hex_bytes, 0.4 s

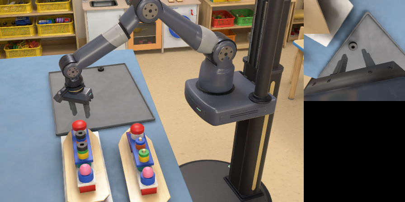R -276 797 1247, 5 99 16, -95 0 32, 46. Base. Camera 865, 0 51 86, 100 0 0

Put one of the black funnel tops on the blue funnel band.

7FC7F6811800800800955800800800
